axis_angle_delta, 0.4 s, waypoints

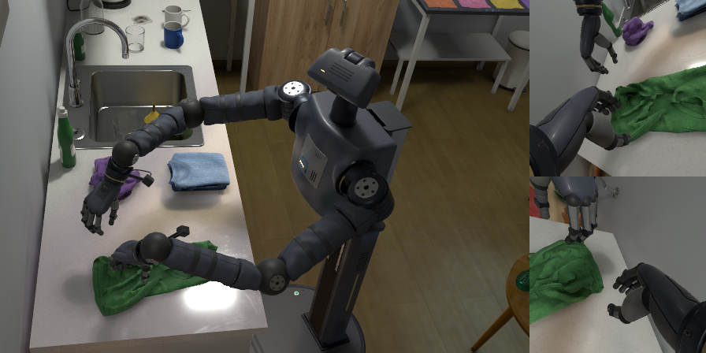R 697 -108 112, 1 0 -100, 86 51 1, 30, tips 15 24 124, 21 69 125, 4 70 125, -13 70 121, -27 72 110. L 660 75 113, 0 0 -100, -35 93 0, 53, tips 15 -13 125, 21 -81 125, 4 -81 125, -13 -81 122, -28 -83 109. Base. Camera 917 1126 1434, -37 -65 -66, -91 41 11

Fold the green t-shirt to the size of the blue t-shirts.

right position: -0.9 -1.7 0.8; rotation: -0.01 0.00 1.00 2.3; thumb: 0.0 0.0 0.0; index: 0.0 0.0 0.0; middle: 0.0 0.0 0.0; ring: 0.0 0.0 0.0; little: 0.0 0.0 0.0
left position: -6.4 -2.5 -1.1; rotation: -0.01 0.02 -1.00 14.1; gripper: 6.8; thumb: 0.0 0.9 0.0; index: 0.0 -0.8 0.0; middle: 0.0 -0.9 0.0; ring: 0.0 -0.9 0.0; little: 0.0 -0.8 0.0
base: 0.0 0.0 0.0
